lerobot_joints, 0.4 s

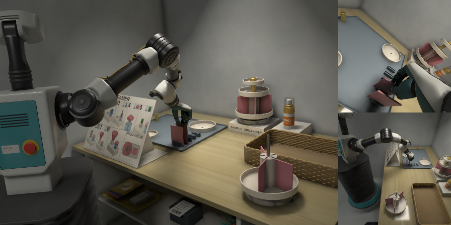R joints -32 129 86 -94 34 -105, 511 -503 899, 0 -1 -100, 71 -71 0, 0, tips 16 41 124, 20 55 123, 4 55 122, -10 40 66, -22 39 60. Torso joints 260. Base. Camera -955 -438 1399, 96 -1 -28, -3 -100 -9
{"j1.pos": -32.2, "j2.pos": 129.3, "j3.pos": 85.5, "j4.pos": -94.5, "j5.pos": 33.5, "j6.pos": -104.7, "grip.pos": 0, "thumb_x.pos": 15.6, "thumb_y.pos": 40.5, "thumb_z.pos": 124.0, "index_x.pos": 20.0, "index_y.pos": 54.8, "index_z.pos": 123.0, "middle_x.pos": 4.0, "middle_y.pos": 54.7, "middle_z.pos": 121.6, "ring_x.pos": -10.1, "ring_y.pos": 40.3, "ring_z.pos": 66.0, "little_x.pos": -21.6, "little_y.pos": 39.2, "little_z.pos": 59.8, "t1.pos": 260.2, "forward.pos": 0.0, "left.pos": 0.0, "turn_left.pos": 0.0}

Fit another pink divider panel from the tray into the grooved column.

{"j1.pos": -29.7, "j2.pos": 128.6, "j3.pos": 85.8, "j4.pos": -93.3, "j5.pos": 35.4, "j6.pos": -107.1, "grip.pos": 0, "thumb_x.pos": 17.1, "thumb_y.pos": 54.7, "thumb_z.pos": 119.0, "index_x.pos": 21.1, "index_y.pos": 47.8, "index_z.pos": 120.1, "middle_x.pos": 4.2, "middle_y.pos": 49.0, "middle_z.pos": 118.6, "ring_x.pos": -10.1, "ring_y.pos": 40.3, "ring_z.pos": 66.0, "little_x.pos": -21.1, "little_y.pos": 39.1, "little_z.pos": 59.0, "t1.pos": 260.2, "forward.pos": -0.2, "left.pos": -0.1, "turn_left.pos": 0.0}
